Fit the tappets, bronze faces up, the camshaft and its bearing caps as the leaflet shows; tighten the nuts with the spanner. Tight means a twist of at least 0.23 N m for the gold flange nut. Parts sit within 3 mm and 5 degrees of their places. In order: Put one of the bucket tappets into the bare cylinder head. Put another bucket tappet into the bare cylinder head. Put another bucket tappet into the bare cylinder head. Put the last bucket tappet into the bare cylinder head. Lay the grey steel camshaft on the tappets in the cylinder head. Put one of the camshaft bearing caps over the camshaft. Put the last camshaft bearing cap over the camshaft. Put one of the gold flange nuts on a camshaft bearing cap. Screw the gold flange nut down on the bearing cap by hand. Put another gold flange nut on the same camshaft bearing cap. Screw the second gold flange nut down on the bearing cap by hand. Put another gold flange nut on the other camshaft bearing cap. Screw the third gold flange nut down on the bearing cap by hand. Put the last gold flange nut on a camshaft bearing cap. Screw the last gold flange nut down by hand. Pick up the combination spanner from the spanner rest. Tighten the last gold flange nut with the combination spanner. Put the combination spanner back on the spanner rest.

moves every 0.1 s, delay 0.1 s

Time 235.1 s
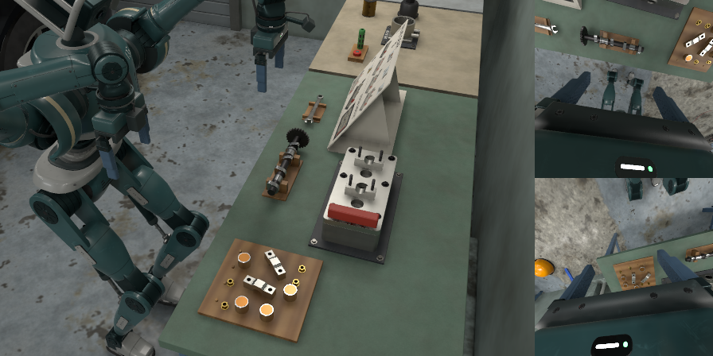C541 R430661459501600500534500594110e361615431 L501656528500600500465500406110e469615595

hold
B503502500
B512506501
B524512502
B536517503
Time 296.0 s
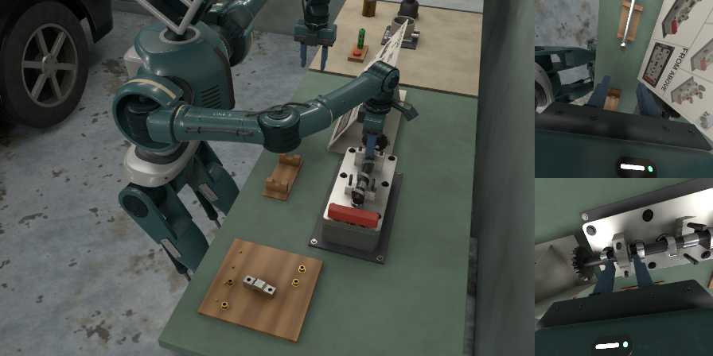C541 R566702520500600500468500405041e506655476 L532683592500600500595500468047e513637664

R468486461500503500500
R461496453500503501500
R458502450500503501500
R457503449500503501500e460500446
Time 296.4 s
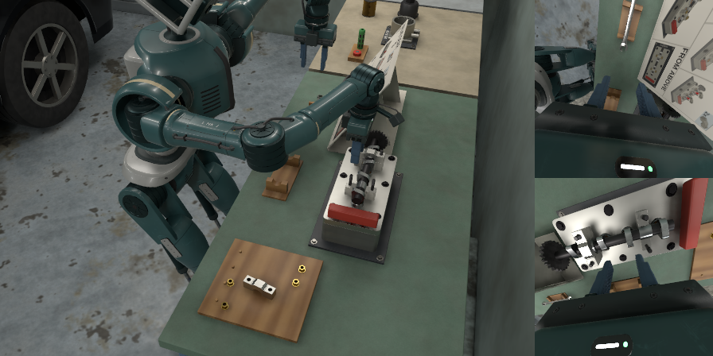C541 R550699500501600500464500407041e495654454 L532683591500600500595500468047e513637664

R457502449501504501500
R458502449500504501500
R458505449500503501500
R458509450500503501500
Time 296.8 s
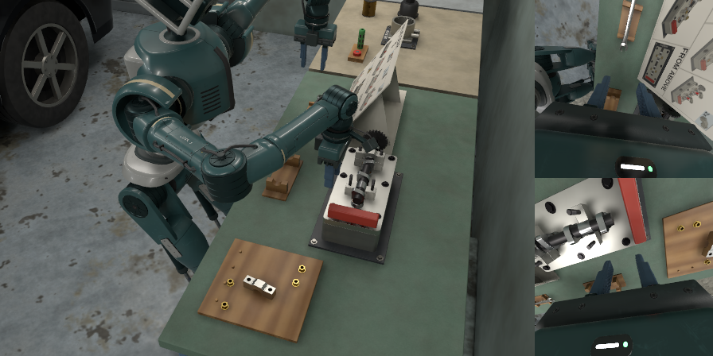C541 R535700481501600500460500409041e476655434 L532683591500600500595500468047e513637664

R458514450500503501500
R459518451500503501500
R461523452500503501500
R461527453500503501500
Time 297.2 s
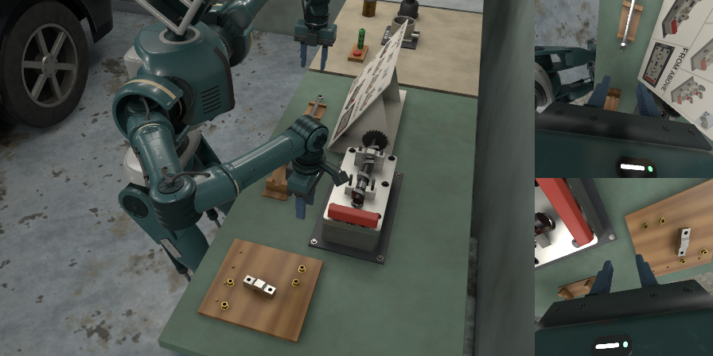C541 R518707460501600500455500410041e452661423 L532683591500600500595500468047e513637664

R462528455500503501500
R463528456
R465526458500502500500
R469523462500503500500
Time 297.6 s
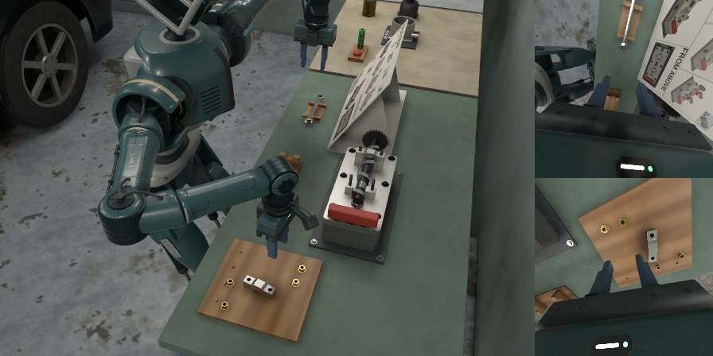C541 R502719442500600500453500412041e430664420 L532683591500600500595500468047e513637664

R477517472
R486511483
R494505492
hold
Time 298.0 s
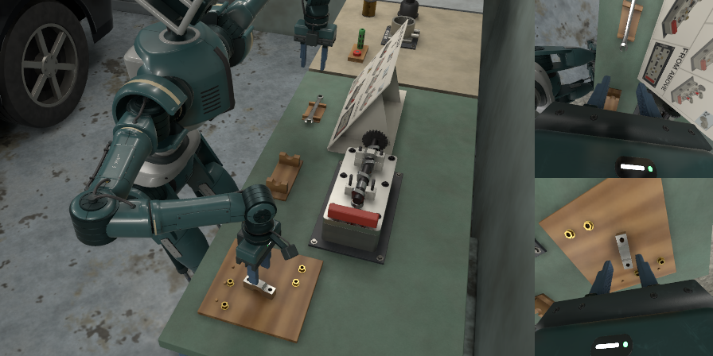C541 R495724433500600501451500413041e421665421 L532683591500600500595500468047e513637664

hold
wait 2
R500506500500500500493
R500513500
R500517500500501500500
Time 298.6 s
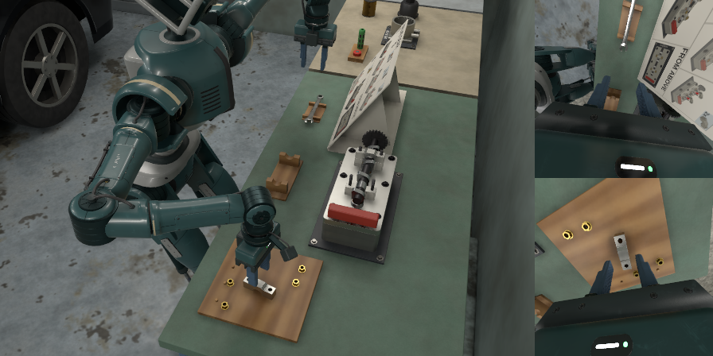C541 R495726433500600500451500413034e421665421 L532683591500600500595500468047e513637664

R501517500
R500515501
R500511501
R500506500
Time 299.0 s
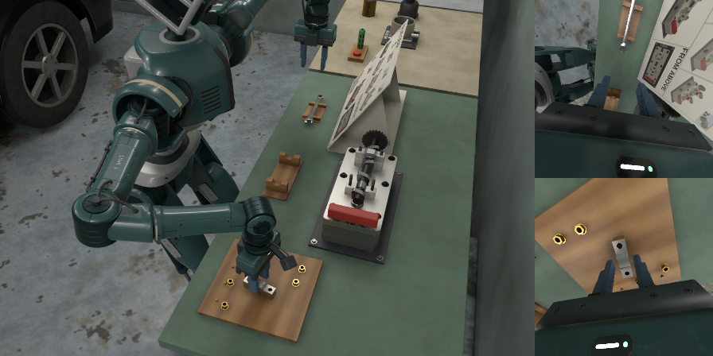C541 R496732433500600500450500413034e422666421 L532683591500600500595500468047e513637664

hold
hold
hold
R500499500500500500476
hold
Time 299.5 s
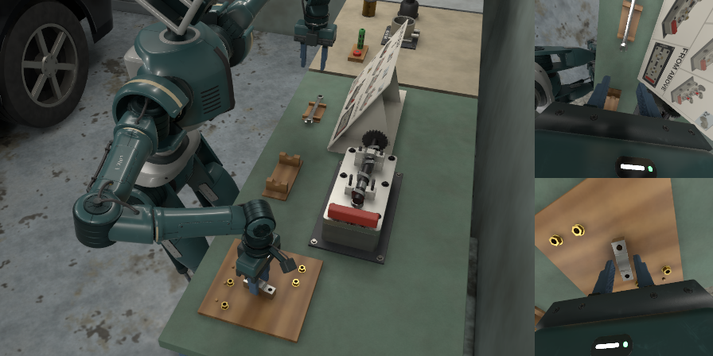C541 R496733433500600500450500413034e422666421 L532683591500600500595500468047e513637664

R500500500
hold
hold
hold
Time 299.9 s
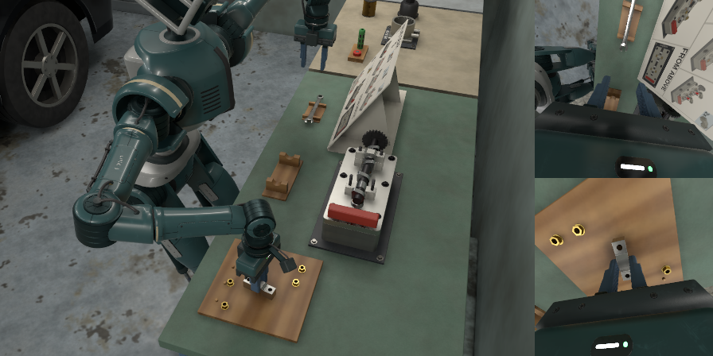C541 R496733433500600500450500413020e422666421 L532683591500600500595500468047e513637664

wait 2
R500493500
R501483501
R508469507500499500500
R516460515500498500500e519492497
R529459527499497500500e535491496
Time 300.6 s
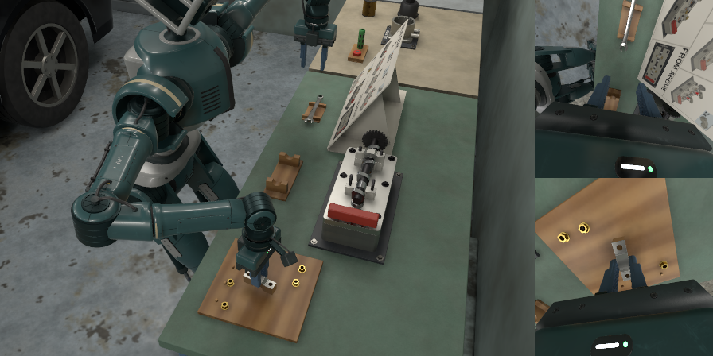C541 R498724435500600500451500413020e425665421 L532683591500600500595500468047e513637664

R539465536500497500500e549491500
R544469541500496501500e558491503
R544469542500496500500e559489508
R544470542500496500500e558486513
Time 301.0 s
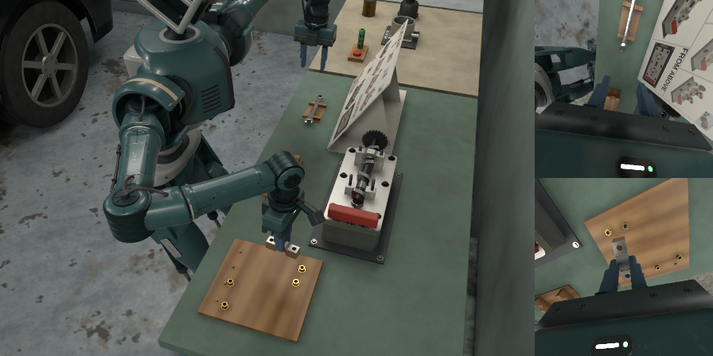C541 R516708452500600500456500410020e448661422 L532683591500600500595500468047e513637664

R544472542500496500500e557486518
R546476543500496500500
R547481545500496499500
R548489546500495499500
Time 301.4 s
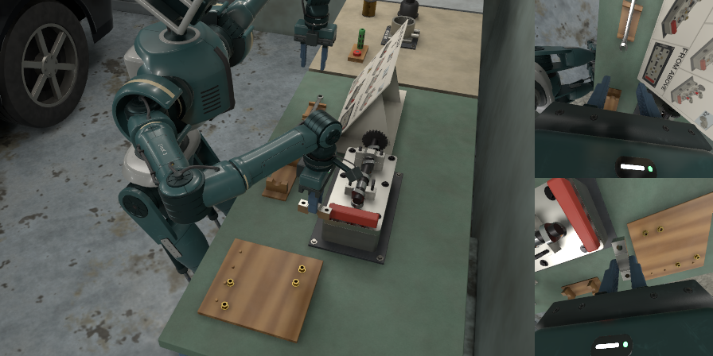C541 R535698471499600500461500408020e472655432 L532683591500600500595500468047e513637664

R548494545500495499500
R546499543500496499500
R541501539500497499500
R531502528500497499500
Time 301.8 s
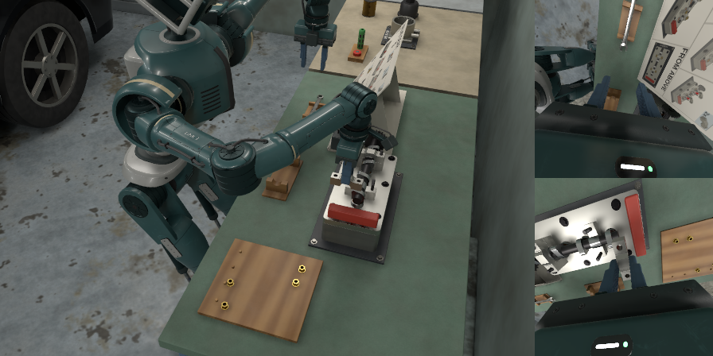C541 R551696487499600500466500406020e491653449 L532683591500600500595500468047e513637664

R520501517
R509501507
hold
hold
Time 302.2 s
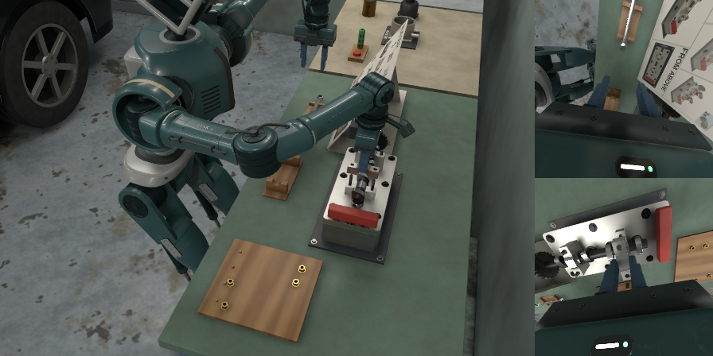C541 R558696494500600500468500405020e495653454 L532683591500600500595500468047e513637664

hold
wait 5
R500503500
R501506499
R500507499
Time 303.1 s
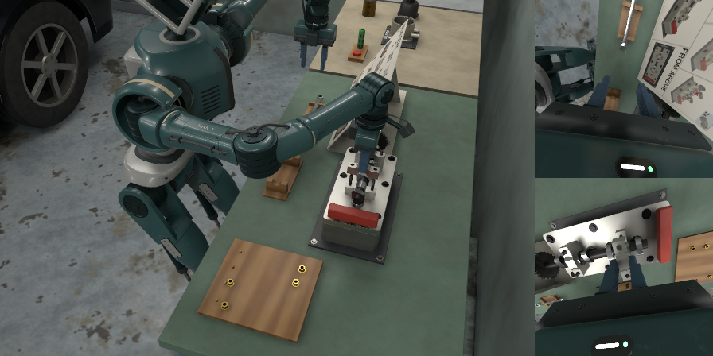C541 R558698494500600500468500405020e495654454 L532683591500600500595500468047e513637664

R500506500
R500505500
R500504500
hold
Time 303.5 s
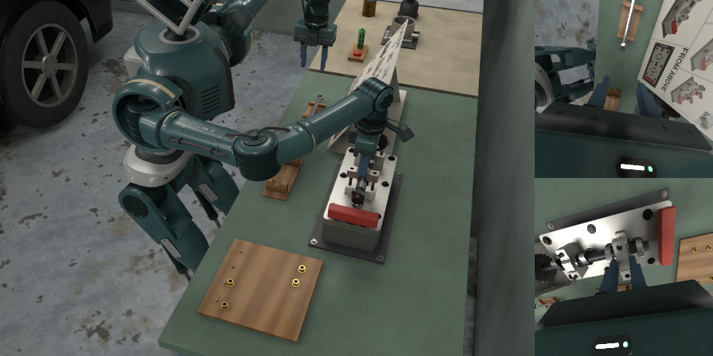C541 R558700494500600500468500405020e495655454 L532683591500600500595500468047e513637664

hold
R500500500500501499500
hold
R500500500500500500500
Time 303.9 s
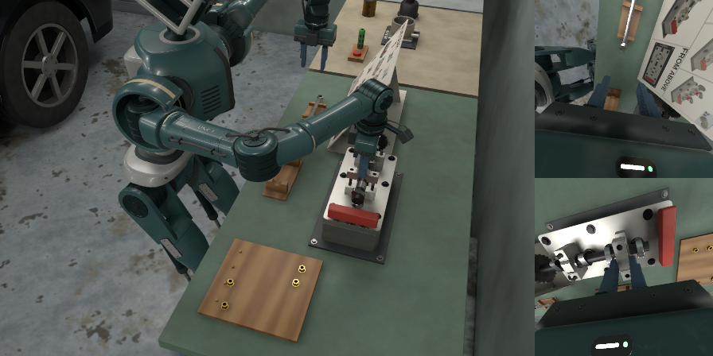C541 R558700494501600500468500405020e495655453 L532683591500600500595500468047e513637664

hold
hold
R500504500
R500509500
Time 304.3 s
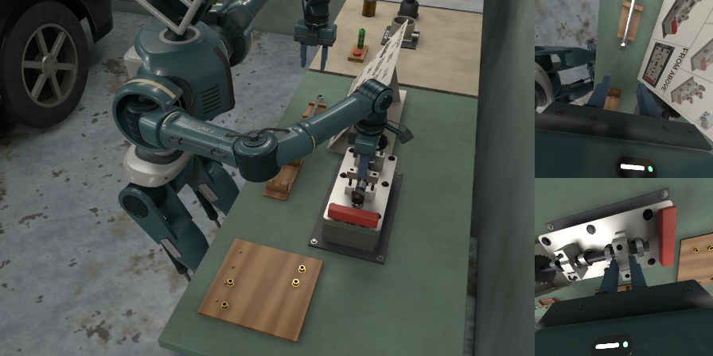C541 R558700494500600500468500405020e495655454 L532683591500600500595500468047e513637664

R500514500
R500515500
R500513500
R500509500
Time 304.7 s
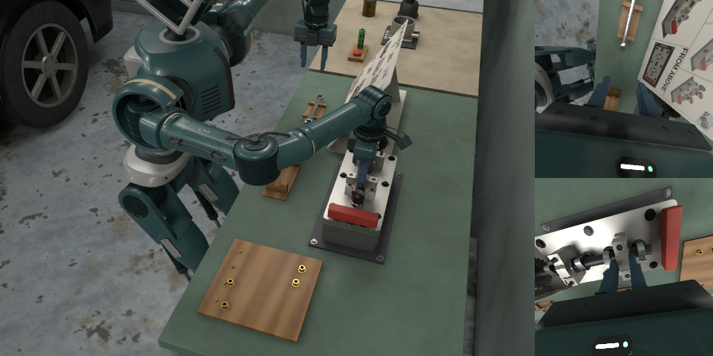C541 R558706494500600500468500405020e495658453 L532683591500600500595500468047e513637664

hold
hold
hold
R500501500500500500510
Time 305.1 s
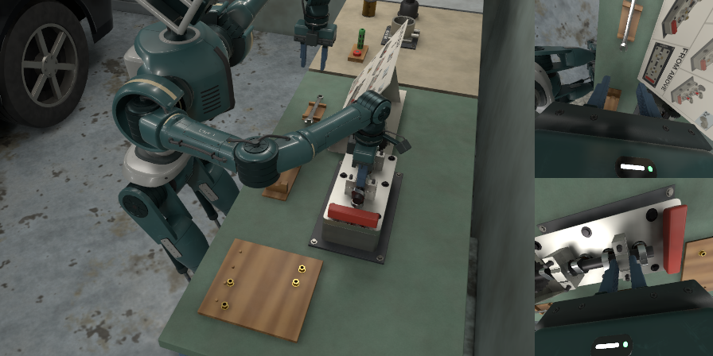C541 R558708494500600500468500405020e495659453 L532683591500600500595500468047e513637664

R500501500500500500507
hold
hold
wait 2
R500492500
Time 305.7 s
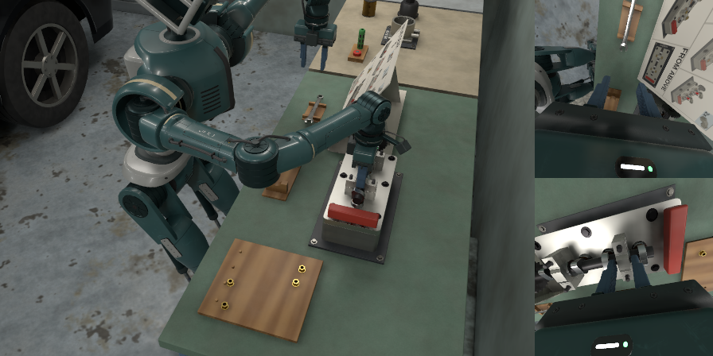C541 R558708494500600500468500405027e495659453 L532683591500600500595500468047e513637664

R498485498500498500500
R492479490500489500500
R483479480500478500500
R474486468500465500500
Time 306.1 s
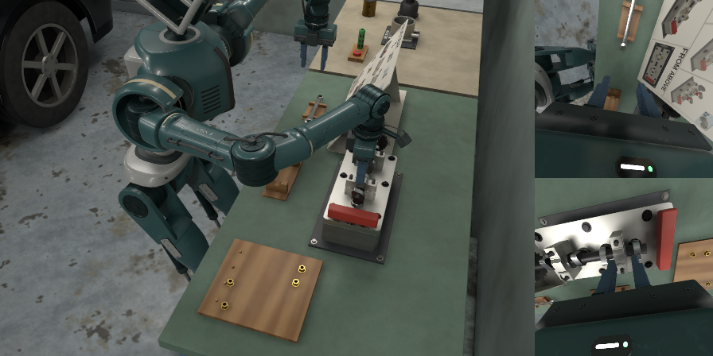C541 R554700488501600500489500401027e492656449 L532683591500600500595500468047e513637664

R467498461500456500500
R464507457500452500500
R464513457500450501500
R464522458500451501500e457511470
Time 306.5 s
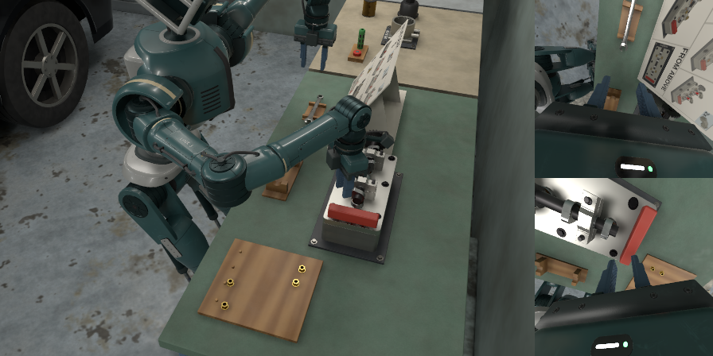C541 R541702472501600500548499412027e476658434 L532683591500600500595500468047e513637664

R465530460500452501500e456511474
R467540462500454501500
R471544465500458500500
R475542470500464500500
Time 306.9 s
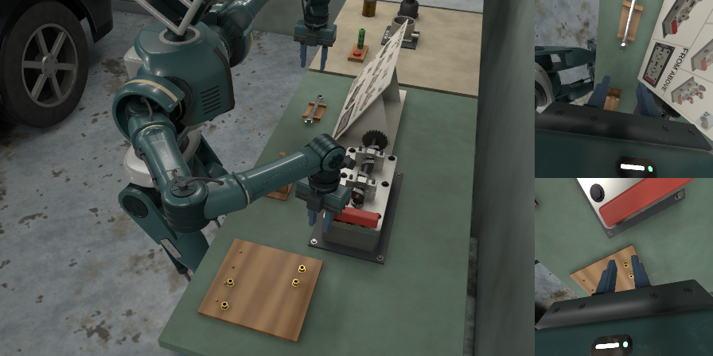C541 R528717456500600500591500459027e459664425 L532683591500600500595500468047e513637664

R479537475500470500500
R485526483500478500500
R491516489500486500500
R496507495
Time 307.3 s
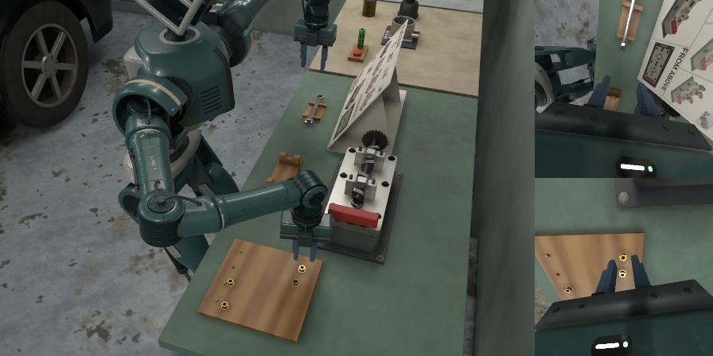C541 R521729448500600500600500492027e450668422 L532683591500600500595500468047e513637664

hold
R500500500500500500500
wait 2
R500505500
R501510500
R501513500
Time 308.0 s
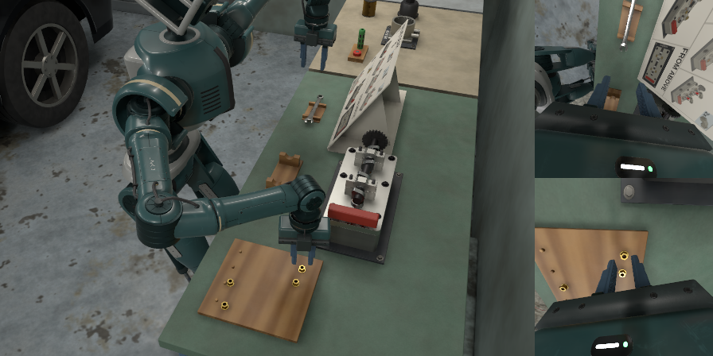C541 R521731448500600500600500494027e450669422 L532683591500600500595500468047e513637664

R500513500
R500512500
R500509500
R500505500
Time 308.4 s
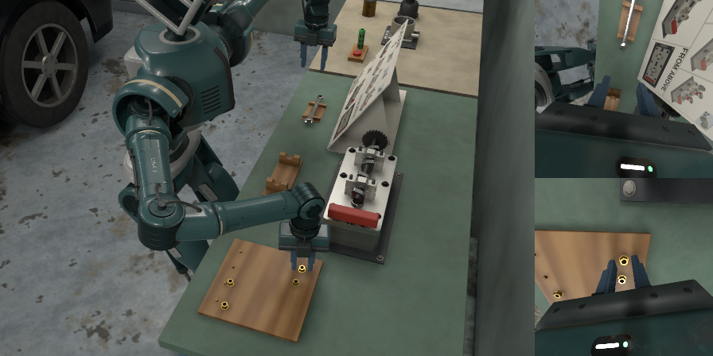C541 R521736448500600500600500493027e450671423 L532683591500600500595500468047e513637664

hold
hold
R500500500500500500474
hold
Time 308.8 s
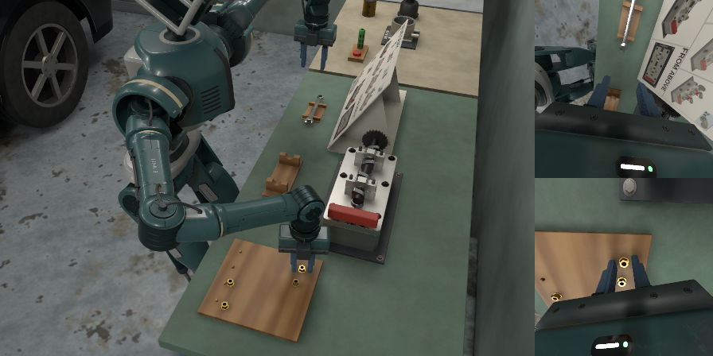C541 R521737448500600500600500493020e450671423 L532683591500600500595500468047e513637664

hold
hold
hold
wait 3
R501492500
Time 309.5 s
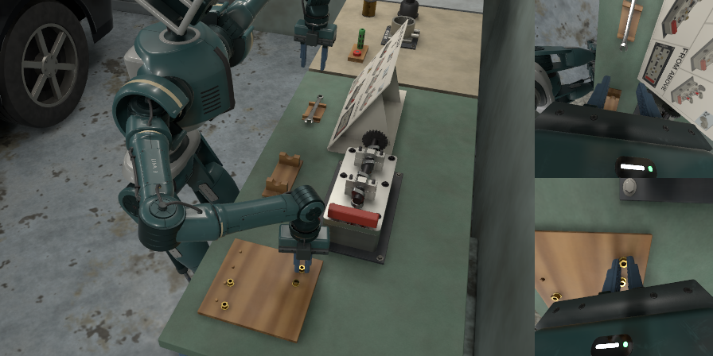C541 R521737448500600500600500493012e450671423 L532683591500600500595500468047e513637664

R501481502500499500500
R504464508500494500500
R509452516500488501500
R516447528500479501500e526480506
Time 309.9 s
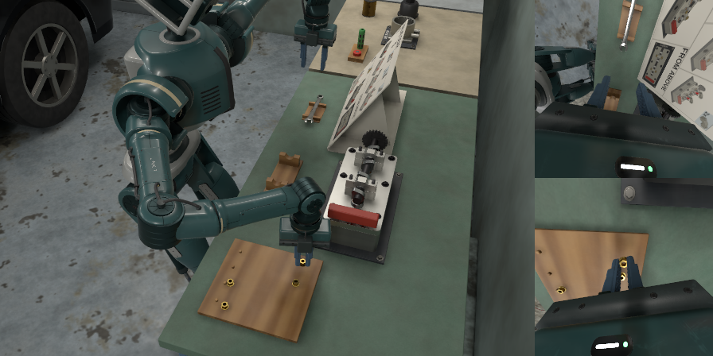C541 R523724451500600500600500502012e453667423 L532683591500600500595500468047e513637664

R521449538500472500500
R525454546500466500500
R528462551500463500500
R530474556500460500500
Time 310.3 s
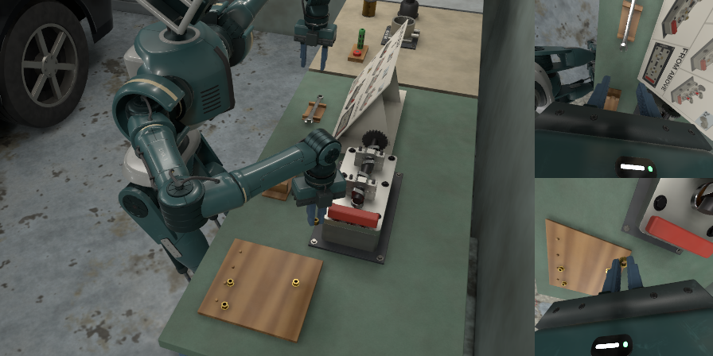C541 R531706467500600500591500541012e469659430 L532683591500600500595500468047e513637664

R532484560500457500500
R533494562500456500500
R534499563500455499500
R534502562501456499500e542496549
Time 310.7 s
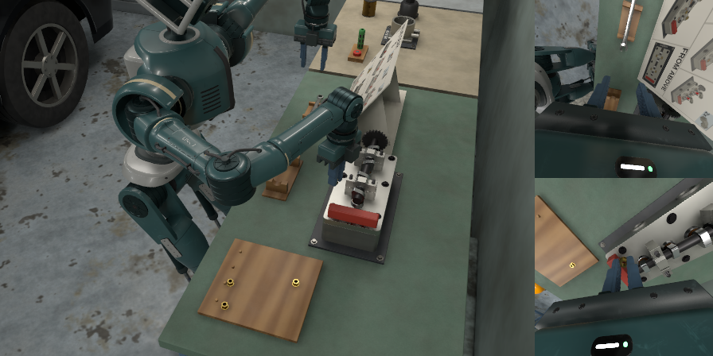C541 R544700492499600499551501586012e490657447 L532683591500600500595500468047e513637664

R534502561501457499500
R531502556500460499500
R527502548500465499500
R520502534500475499500
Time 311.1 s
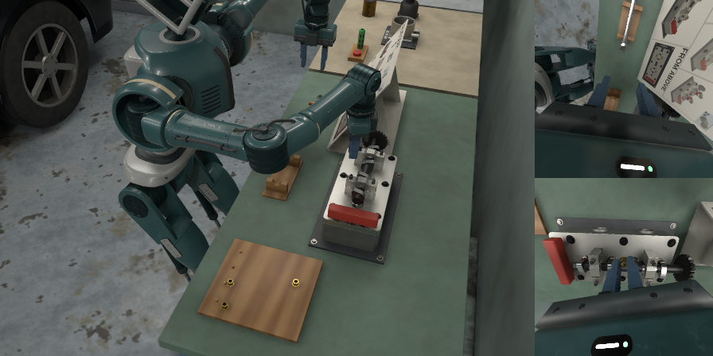C541 R557701517499600499493501600012e504656469 L532683591500600500595500468047e513637664

R513501521501484499500
R506501509
hold
R501501499500500500500
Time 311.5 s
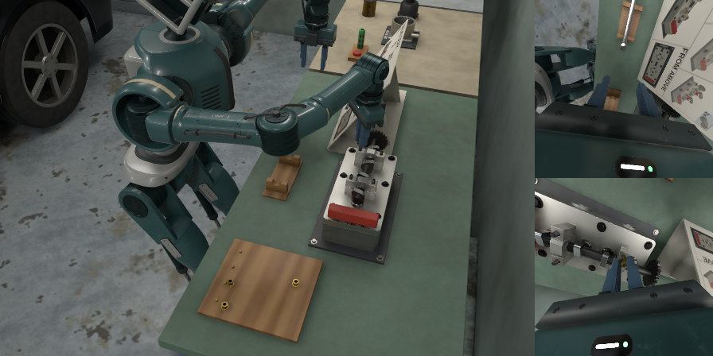C541 R561701525500600500473500596012e506656475 L532683591500600500595500468047e513637664

hold
R500500499
hold
hold
hold
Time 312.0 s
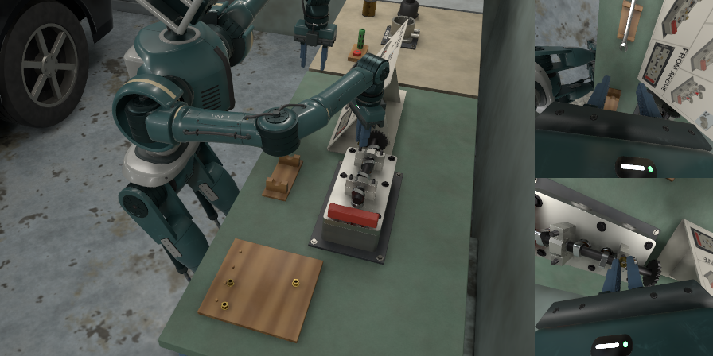C541 R561701525499600500473500596012e506656475 L532683591500600500595500468047e513637664

hold
R500503500
R500507500
R500508500
R500506500
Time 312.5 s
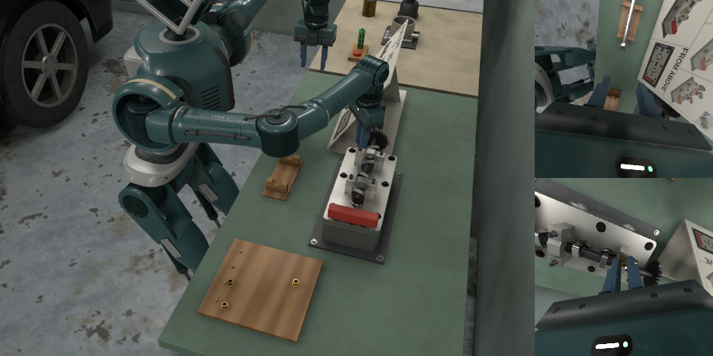C541 R561703524499600500473500596012e506657475 L532683591500600500595500468047e513637664

R500504500
R500504500
hold
hold
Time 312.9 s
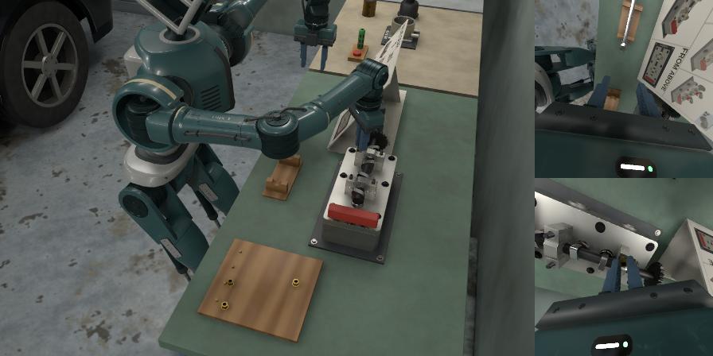C541 R562704524500600500473500596012e506658475 L532683591500600500595500468047e513637664

R499501500500525500500
R499501500499550500500
R499501500499561500500
R499501500500562500500
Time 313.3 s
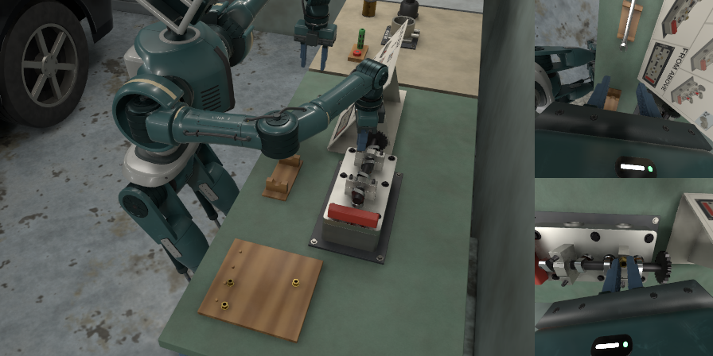C541 R562704524500600499538501592012e506657475 L532683591500600500595500468047e513637664

R499501500500563500500
R499501500500563500500
R499501500500562500500
R499501500500562500500
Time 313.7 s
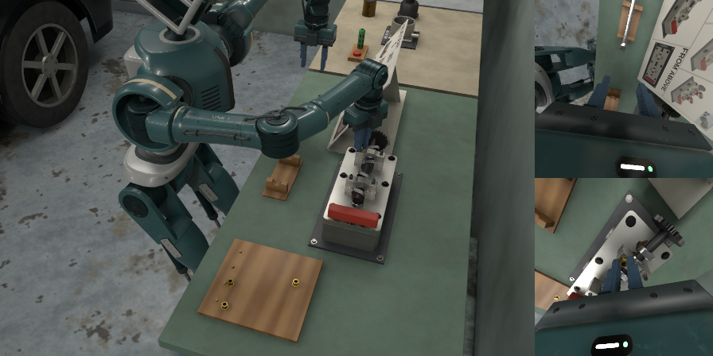C541 R561704524500600500592500538012e506657474 L532683591500600500595500468047e513637664

R499501500500562500500
R499501500500562500500
R499501500500562500500
R499501500500562500500
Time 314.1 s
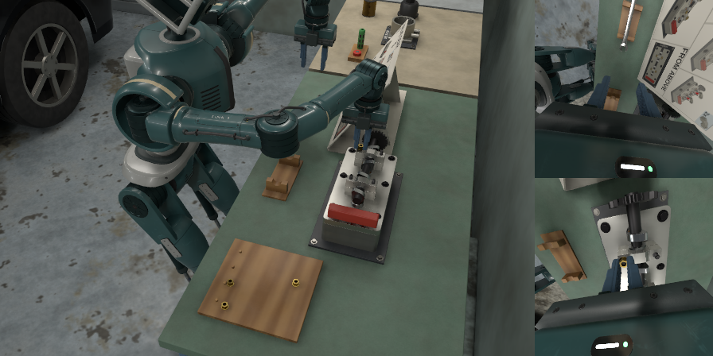C541 R561705524500600500588500452012e506657474 L532683591500600500595500468047e513637664

R499501500500562500500
R499501500500563500500
R499501500500563500500
R499501500500562501500
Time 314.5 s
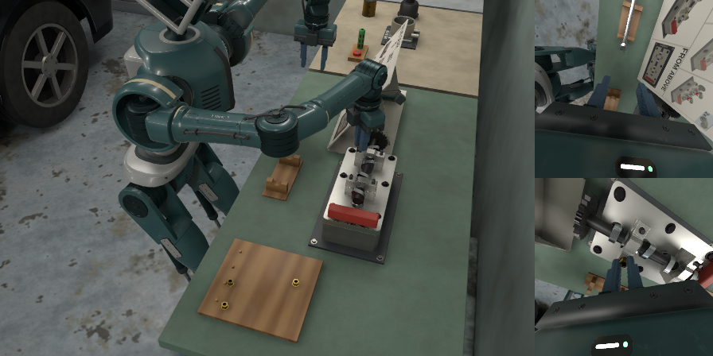C541 R561705524501600500517500401012e506656474 L532683591500600500595500468047e513637664

R499501500500562501500
R499501500500562500500
R500501500500562500500
R500501500500562501500
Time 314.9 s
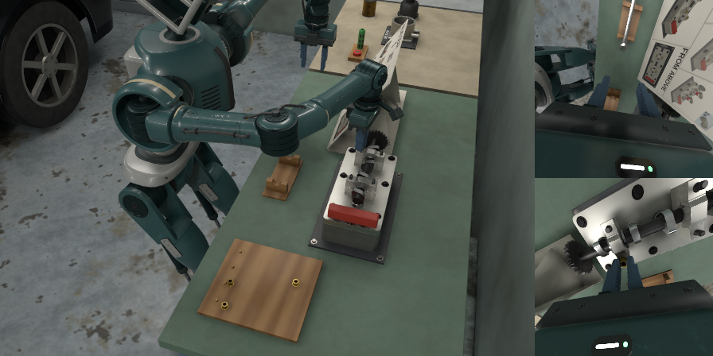C541 R561705524501600500434500425012e505655474 L532683591500600500595500468047e513637664

R500501500500562501500
R500501500500561500500
R499501500499555500500
R499501500500546500510
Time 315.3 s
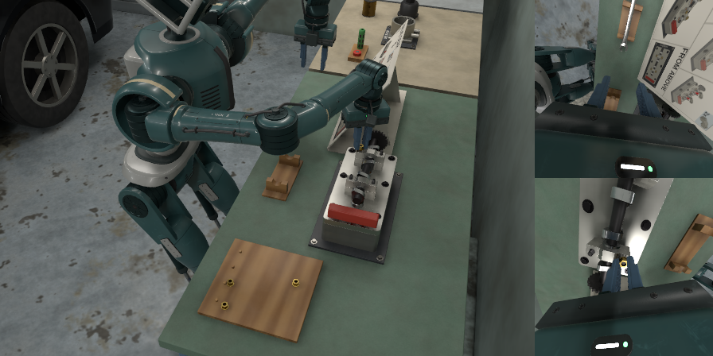C541 R561705525500600500400500500012e505655474 L532683591500600500595500468047e513637664

R499501500500528501507
hold
hold
R501500500500496500500
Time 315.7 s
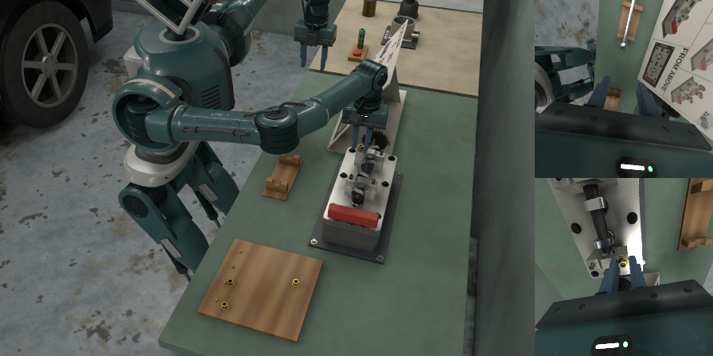C541 R561705525500600500403500525019e505655475 L532683591500600500595500468047e513637664

R500500500500475500500
R500500500500452500500
R500500500500440500500
R500500500500438500500
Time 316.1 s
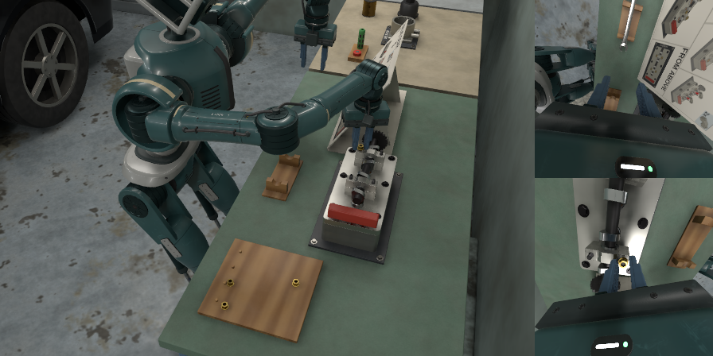C541 R561705525500600499405499469019e506655475 L532683591500600500595500468047e513637664

R500500500500438500500
R500500500500438500500
R500500500501438500500
R500500500501438500500
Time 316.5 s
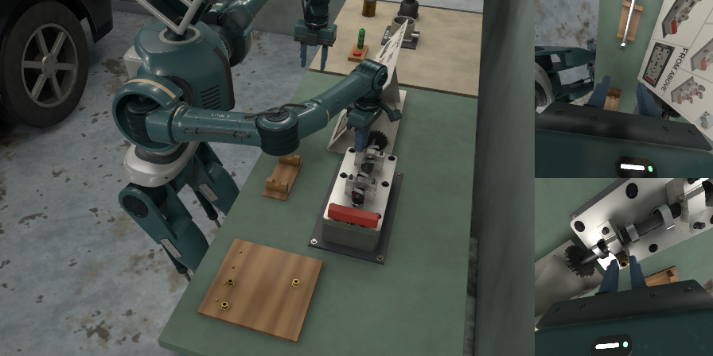C541 R561705525500600499464499407019e506656475 L532683591500600500595500468047e513637664

R500500499500438500500
R500500499500438500500
R500500500500438500500
R500500500500439500500
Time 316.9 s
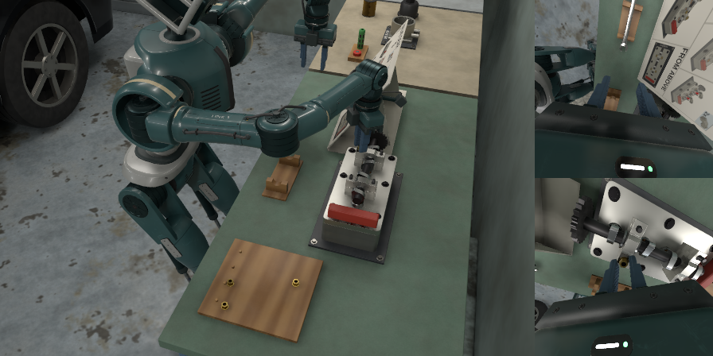C541 R561705524500600499551500414019e506657474 L532683591500600500595500468047e513637664

R500500500500439500500
R500500500500438500500
R500500500500438500500
R500499500500438500500
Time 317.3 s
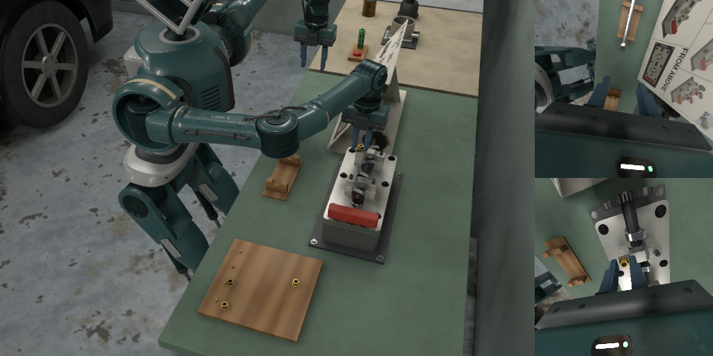C541 R561705524500600499600500496019e506657474 L532683591500600500595500468047e513637664

R500500500500438501500
R500500500500437501500
R500500500500438500500
R500500500500438500500
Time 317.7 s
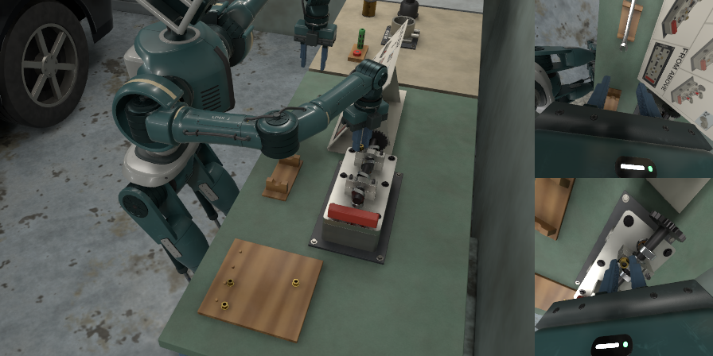C541 R561705524500600499574500568019e506657474 L532683591500600500595500468047e513637664

R500500500500438500500
R500500500500439501500
R500500500500445501500
R500500501500454500481
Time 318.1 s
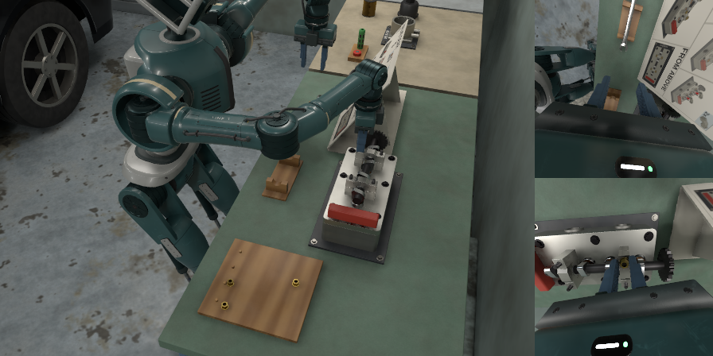C541 R561705524500600499489501599019e506658475 L532683591500600500595500468047e513637664

R500500501500472500500
hold
hold
R500500500501504500500
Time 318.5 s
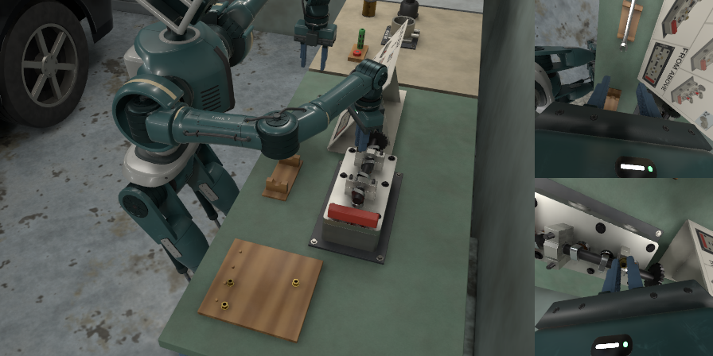C541 R561705524500600499473501596013e506658475 L532683591500600500595500468047e513637664

R500500500500525500500
R500500500500548500500
R500500500500560500500
R500500500500562499500
